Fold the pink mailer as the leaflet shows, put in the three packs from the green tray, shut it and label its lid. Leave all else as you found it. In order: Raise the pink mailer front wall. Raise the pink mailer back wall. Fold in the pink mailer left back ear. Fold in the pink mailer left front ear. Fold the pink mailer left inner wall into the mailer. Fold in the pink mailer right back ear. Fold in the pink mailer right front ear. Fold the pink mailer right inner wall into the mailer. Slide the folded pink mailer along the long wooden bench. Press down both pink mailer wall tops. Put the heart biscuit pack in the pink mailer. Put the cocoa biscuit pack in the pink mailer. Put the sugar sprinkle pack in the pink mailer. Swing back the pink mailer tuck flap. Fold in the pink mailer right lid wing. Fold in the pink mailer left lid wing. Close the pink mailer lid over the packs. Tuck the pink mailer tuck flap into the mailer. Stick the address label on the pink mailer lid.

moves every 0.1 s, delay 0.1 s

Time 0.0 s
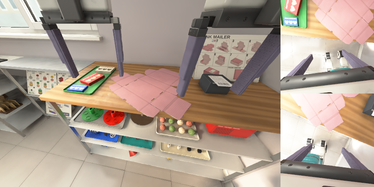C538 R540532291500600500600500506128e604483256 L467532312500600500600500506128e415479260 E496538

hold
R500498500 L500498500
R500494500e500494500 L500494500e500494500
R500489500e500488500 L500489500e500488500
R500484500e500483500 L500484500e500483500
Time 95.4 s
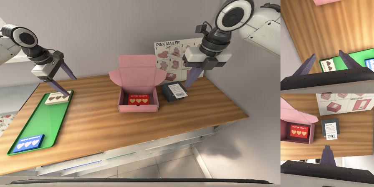C548 R554574327500599514600500500000e613530278 L394591346500599513506513401102e376540268 E500548

L443511510495495507500
L445516504494493508500
L454522498493492510500
L467525495493492510500
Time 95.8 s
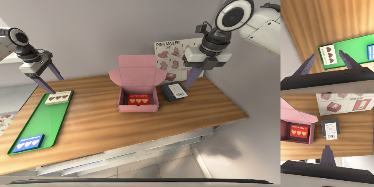C548 R554574327500599514600500500000e613531278 L370597349491600502514503401102e381540274 E500548

L483517496496494507500
L495505499
hold
hold
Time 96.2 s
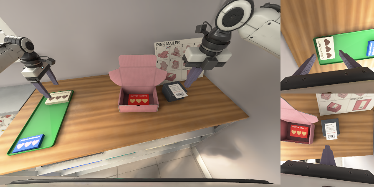C548 R554574327500599514600500500000e613531278 L363603348484599496520500402102e383541276 E500548

L497517500
L494532499500499501500e501510500
L494536499e502511500
L496531500e503511500
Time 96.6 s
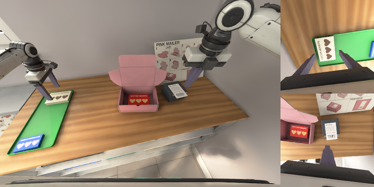C548 R554574327500599513600500500000e613530278 L362612347483598496521500402102e383545276 E500548

L498524500e503509501
L499517500500500500460
L499509500500499500460
L500502500501500500460
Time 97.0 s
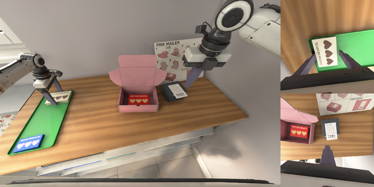C548 R554574327500599514600500500000e613531278 L361622347483598496521499402102e385548276 E500548

L500499500501500500500
hold
L500500500500500500460
L501495500500500500490
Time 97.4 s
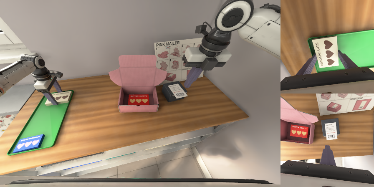C548 R554574327500599513600500500000e613531278 L361622347483598497522500402089e384548276 E500548

L500471500500500500490
L500449501500500500490
L501461500
L500487499
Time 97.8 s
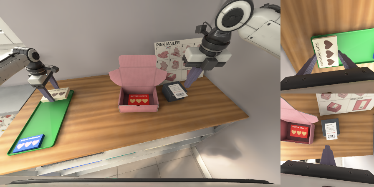C548 R554574327500599513600500500000e613531278 L361607348483598497521501402088e382542275 E500548

hold
hold
hold
hold
hold
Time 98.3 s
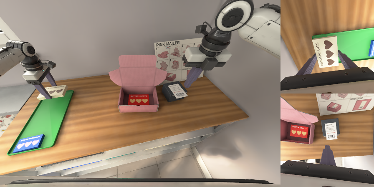C548 R554574327500599513600500500000e613531278 L361607347483598496521500402088e382542275 E500548

L502493502503501496500
L507488503507502492500
L521486505509503489500
L537488505509503488500
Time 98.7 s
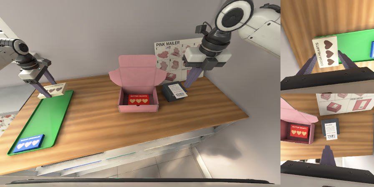C548 R554574327500599513600500500000e613531278 L365603349493600506519507402088e378542271 E500548

L551487502507503489500e488499484
L558485498505502491500
L561483494502501493500
L561483492500501494500
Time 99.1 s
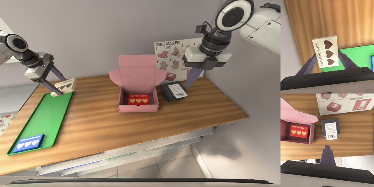C548 R554574327500599513600500500000e613531278 L389596348506599514517513402088e374542265 E500548

L562483491500502495500
L562484490500502496500
L561484490
L561484490499501498500e513495518
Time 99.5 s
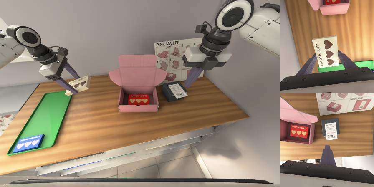C548 R554574327500599513600500500000e613531278 L416589344511598515516513402088e377542269 E500548

L561485490
L561486490499501499500
L562487491499502500500
L562489492
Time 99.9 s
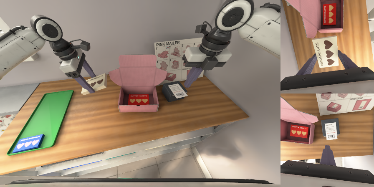C548 R554574327500599513600500500000e613530278 L443583339512598513514511402088e386540279 E500548

L562492493499501502500
L562495494499502503500
L563500496500502504500
L562506498500502506500e553492525
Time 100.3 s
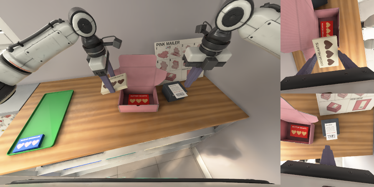C548 R554574327500599513600500500000e613530278 L471581336507599512512511401088e405539292 E500548

L560514501500503509500e559483522
L554521504501504512500e564485517
L538528506502505514500e559497510
L522534507502504513500e546506504
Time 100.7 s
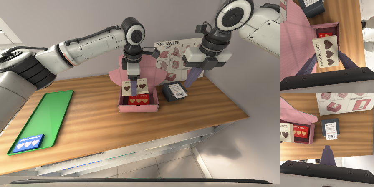C548 R554574327500599513600500500000e612530278 L494590338489599512504512401088e433534300 E500548

L509547508502502508500e525518500
L501556508e510526499
L498548506500501500500e502524498
L498533504500501499511e499517498
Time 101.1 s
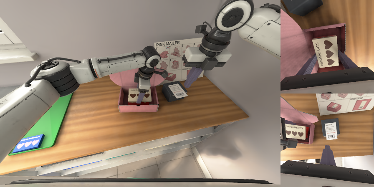C548 R554574327500599513600500500000e613530277 L496610340482597513501514401088e441543299 E500548

L499517501e498508499
L499505501500500500500
hold
L500500500
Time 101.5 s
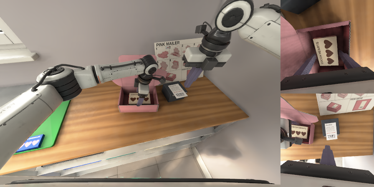C548 R554574327500599513600500500000e613531278 L496615341482598513501514401099e441545299 E500548

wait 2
L500475496
L500452493
L499455494501499500500
L496471494501498500500
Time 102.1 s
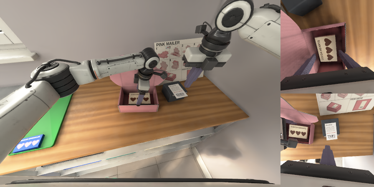C548 R554574327500599513600500500000e613531278 L496602339483597514501514401099e439538300 E500548

L490483492501495498500
L482490488503490497513
L468496480504485496500e459495496
L456502473504482495500e443493490
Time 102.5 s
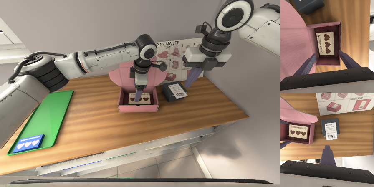C548 R554574327500599513600500500000e613531278 L490595335485597516512518402099e427536299 E500548

L449506471503480495500e439500484
L447508471503480495500e443506479
L447510471502480496500e444506474
L447510472501480496500e447508469
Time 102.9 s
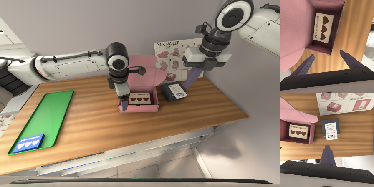C548 R554574327500599513600500500000e613531278 L468598322488597519542522412112e400538290 E500548

L446510474501480496500e450506464
L445510475502479497500
L444509476502478497500
L444507479501477497500
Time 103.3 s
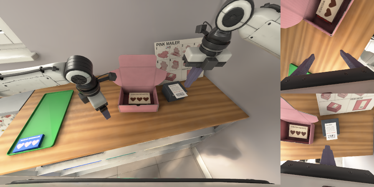C548 R554574327500599513600500500000e613530278 L444601311488597519568522430112e378539271 E500548

L443505482501475497500
L444501485501474498500
L445495487501474499500
L446490488501474498500
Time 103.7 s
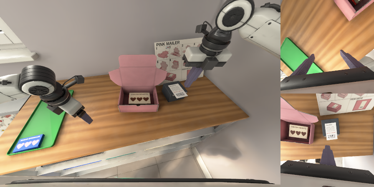C548 R554574327500599513600500500000e613530278 L419602304486598516590519462112e365537248 E500548

L445487485502476498500
L446487479502479498500
L447491473501482497500
L448496470502484497500
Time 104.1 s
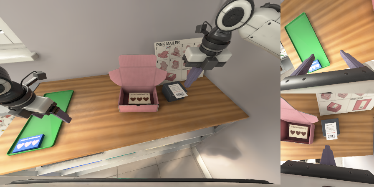C548 R554574327500599513600500500000e613531278 L395597296485598514599516496112e361532222 E500548

L450502468503485496500
L453506467503486494500e513490440
L459512471503488492500e514496451
L468516478503490492500e512499465
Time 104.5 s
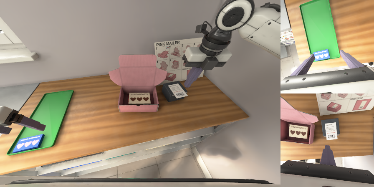C548 R554573327500599513600500500000e613530278 L373598282490598515598507519112e365528196 E500548

L482512489502494495500e507497482
L494505496
hold
hold
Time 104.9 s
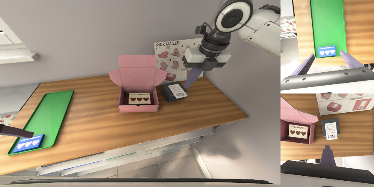C548 R554574327500599513600500500000e613531277 L367603277496599517597500526112e367528191 E500548

L499516500
L498532500
L498535501500499500500
L498531501
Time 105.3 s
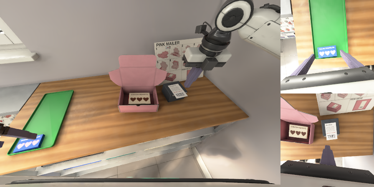C548 R554574327500599514600500500000e613531278 L366612277496599516597500526112e366527194 E500548

L499524501
L500516501500500500460
L500508500500500500460
L500502500500500500460
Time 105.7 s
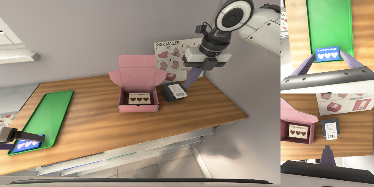C548 R554574327500599513600500500000e613531278 L366621278496599516596500527112e365528197 E500548

L500500500501500500460
L500495500501500500490e502503495
L500471500500500500490e504502489
L500449501500500500490e505500488
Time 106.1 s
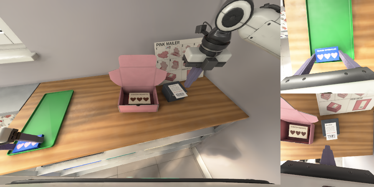C548 R554573327500599513600500500000e613530278 L366618278496598517596500527098e366527194 E500548

L500462500e503500493
L500487499
hold
hold
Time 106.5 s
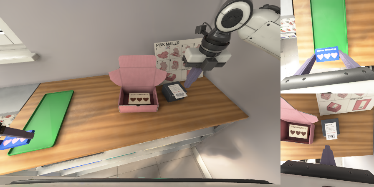C548 R554574327500599513600500500000e613531278 L366607278496598517596500527098e367528192 E500548

hold
hold
hold
L513494507499503501500
L527488516498507502500
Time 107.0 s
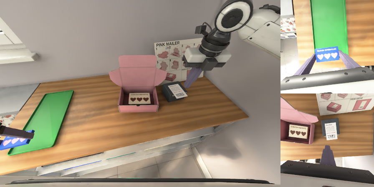C548 R554574327500599514600500500000e613531278 L368606279496599517597500525098e366528194 E500548

L540490524497508502500
L549496528498507500500
L553500530499506499500
L555502530499506499500
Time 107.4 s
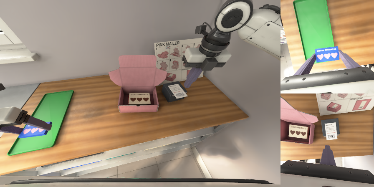C548 R554574327500599514600500500000e613531278 L388603291495599514599503514098e361531212 E500548

L555502530499506499500
L555500529500505498500
L555499528500505498500
L555498528500505498500
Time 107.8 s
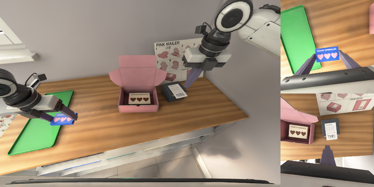C548 R554574327500599514600500500000e613531278 L413604303498599513600501506098e363536240 E500548

L556495528500505498500e520505560
L556493526500505498500e526504557
L555490525500504498500e530503553
L556490524500503498500e532499549
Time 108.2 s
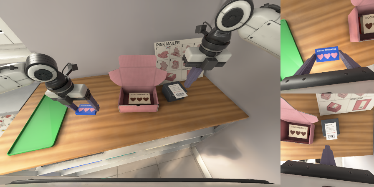C548 R554574328500599514600500500000e613531278 L437601315501599512600499499098e374539265 E500548

L556488524501503498500
L557486523501503498500
L556486522502502498500
L556487522
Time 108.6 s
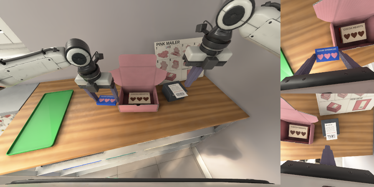C548 R554573327500599514600500500000e612530278 L462594325504599512600497496098e392536285 E500548

L557489523
L556492523502500500500
L553497522503499501500e551493520
L546503520503497501500e549495515
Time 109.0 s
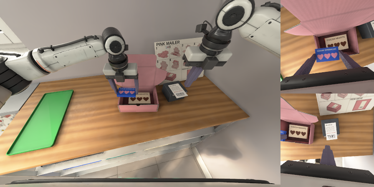C548 R554574327500599513600500500000e612530278 L487591334503599514600498496098e416534297 E500548

L531507515503497501500e533499508
L516513509503497501500
L506528507
L502542505501499500500
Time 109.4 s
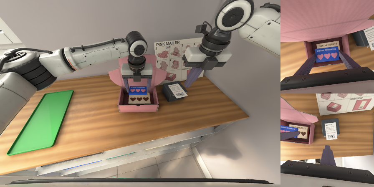C548 R554574327500599514600500500000e613530278 L496598339500599517600500500098e427536299 E500548

L500540504
L500528503500500500511
L500514502
L500505500
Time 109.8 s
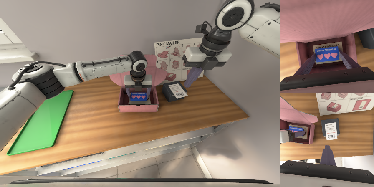C548 R554574327500599514600500500000e613530278 L497611341500599517600500501104e428543298 E500548

hold
hold
hold
R501498501501499499500 L500473497
R501497502502499499500 L498447494499499499500e496473502
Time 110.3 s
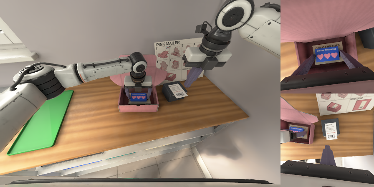C548 R554574327500599514600500500000e613530278 L496610340500599517600500501109e428541299 E500548

R501497501502499499500 L492441492495492496500e489471500
R502500502502498499500 L487448492490486492500e485481498
R505507509503494499500 L486463495489487491500e485489497
R509515515504489498535 L488477498491490493460
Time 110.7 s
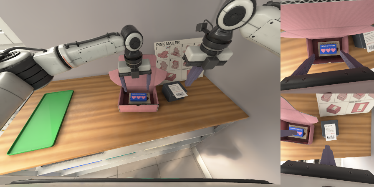C548 R556574330501598518600498505000e614531277 L492585337508599507598491516109e422532298 E500548

R512525522504484498500 L487482499492491493460
R512530526504480499500 L484479500490489491460
R509528526504478500500 L479477501487486487500
R505522523504477501500 L477476502486484485500
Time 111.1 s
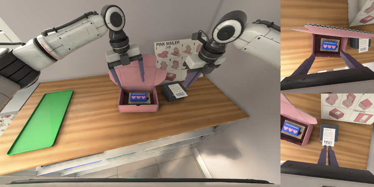C548 R560584339498597523596495529030e616536274 L486576337519598496593483532104e414532296 E500548

R500514520503478501500 L477477504485484484460
R497507517503479501500 L479479506485484484464
R493501515502479501500e496500504 L479482507485484484500
R491496514502479501500e493495508 L480484508485484483500
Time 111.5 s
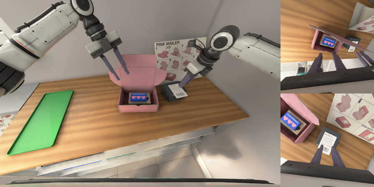C548 R560590347489596524581495559035e615538275 L476567339545588483576472559035e405534292 E500548

R489489513502478501500e490495511 L481485510485484483500
R487485512501478500500e488497511 L481487511485484484500
R486481511501478500500e485493514 L482487513486484483500
R485479510501478501500 L482490515486484483500
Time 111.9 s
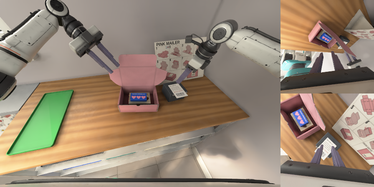C548 R554585353480596520557495582035e610537280 L468561344570568479551472581035e399539289 E500548

R483475509500478501500 L484492516486485483500
R482471509500478501500 L487492518486485482500
R481471508499477500500 L489495519486486482500
R480472507499478500500 L492497518488488483500
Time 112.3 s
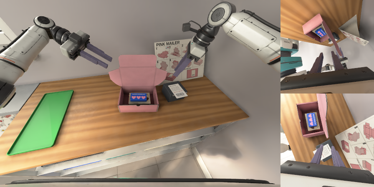C548 R547573357473596512526496596035e599531288 L461557351590542486523482596035e398545287 E500548

R485481505499484500500 L499499514490490485500
R491491503498490500500 L504500510492492487500
R494497502498493500500 L510500508492492486500
R495500501498494500500 L513501506491492485500
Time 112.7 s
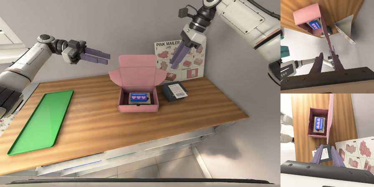C548 R541566359471596502504499600035e589526293 L461556357598519495506493600035e398553285 E500548

R497501500 L508501503494494490500
hold
L500499499500500499500
hold
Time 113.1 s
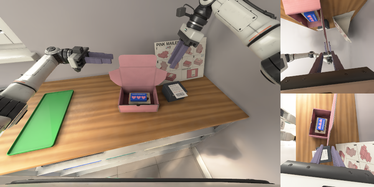C548 R540566359471596500499500600035e587526294 L464556358600507501499500600035e397558283 E500548

hold
R494518501 L518502500e501501500
R489534500 L534503501
R490537500 L536503501
